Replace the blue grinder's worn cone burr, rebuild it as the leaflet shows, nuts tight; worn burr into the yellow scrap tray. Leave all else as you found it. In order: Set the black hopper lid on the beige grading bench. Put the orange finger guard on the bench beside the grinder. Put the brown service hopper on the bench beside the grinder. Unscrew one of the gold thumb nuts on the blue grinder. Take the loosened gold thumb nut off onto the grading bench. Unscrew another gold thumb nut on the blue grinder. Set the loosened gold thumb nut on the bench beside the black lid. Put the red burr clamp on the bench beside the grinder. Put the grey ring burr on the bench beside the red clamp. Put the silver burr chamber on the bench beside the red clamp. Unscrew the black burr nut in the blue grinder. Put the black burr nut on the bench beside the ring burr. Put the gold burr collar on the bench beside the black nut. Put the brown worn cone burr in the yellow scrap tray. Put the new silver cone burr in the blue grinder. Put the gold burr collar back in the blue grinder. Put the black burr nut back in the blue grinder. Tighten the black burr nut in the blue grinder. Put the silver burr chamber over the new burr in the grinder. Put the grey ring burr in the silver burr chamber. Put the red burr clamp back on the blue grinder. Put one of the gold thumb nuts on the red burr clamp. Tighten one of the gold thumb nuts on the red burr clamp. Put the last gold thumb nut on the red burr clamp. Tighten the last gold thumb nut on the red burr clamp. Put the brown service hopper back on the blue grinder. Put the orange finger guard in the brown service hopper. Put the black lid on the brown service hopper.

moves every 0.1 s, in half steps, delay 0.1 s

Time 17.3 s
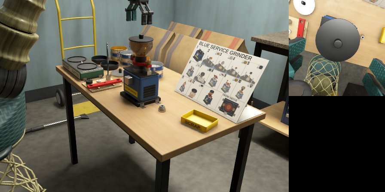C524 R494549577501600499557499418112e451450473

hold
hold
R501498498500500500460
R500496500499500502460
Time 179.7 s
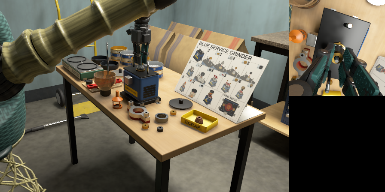C524 R497594579500600500583500556020e510505464

hold
R498500499500500500516
hold
hold
R499498502
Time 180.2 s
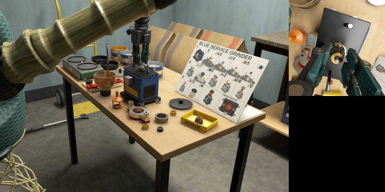C524 R497594579500600500583500556036e510505464

R499492502
R500480500500498500500
R500458494500494500500
R505430481500486500500e497482469
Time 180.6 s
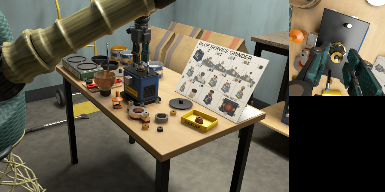C524 R497592579500600500582500557036e510504464

R512424457500476500500e501486445
R520450424500472500500e509498418
R527484399500470500500e515514397
R533520389498472499500e520530390
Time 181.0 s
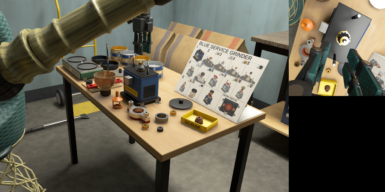C524 R499579570500600500573500569036e510501452

R533544389498474499500e520542390
R530560392497478501500e519552394
R529568395497480501500
R528576397500480500500
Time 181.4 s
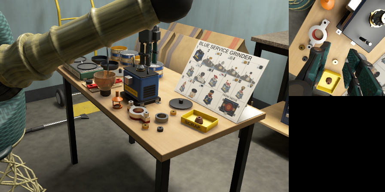C524 R506587546500600500558500582036e514510428

R527578401500480500500
R525580405498480499500e501564413
R526584409498480499500e498568414
R525588411498480499500e493568416
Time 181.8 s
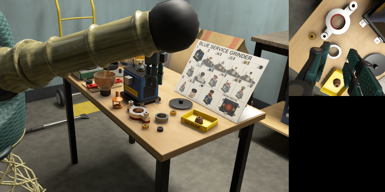C524 R512604524500600500545500590036e515523406

R523586417498478499500e489564421
R519586426498476499500
R515574444500476500500
R509556465500480500500
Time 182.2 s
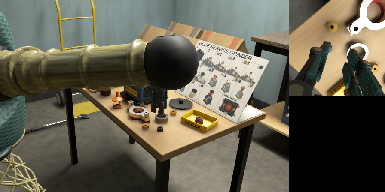C524 R517623506500600500529500596036e512537389

R504534484498486499500
R500514496498492499500
hold
hold
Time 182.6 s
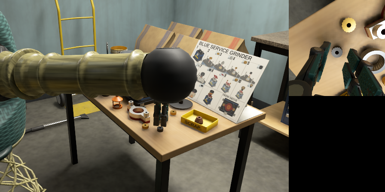C524 R518632501500600500518500598036e512541385

hold
R499510502
R500522500
R500528500
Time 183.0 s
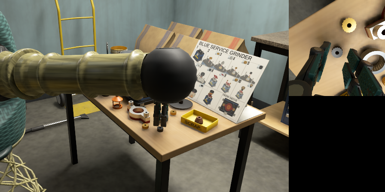C524 R518632501500600500518500598036e512541386

R500526500
R499522502
R499518502
R498510499
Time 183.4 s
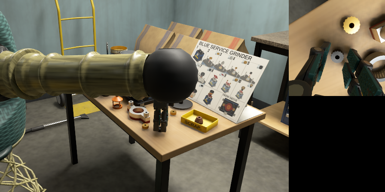C524 R518638501500600499518501598036e513542387

R498502499
hold
R499500502500500500481
hold
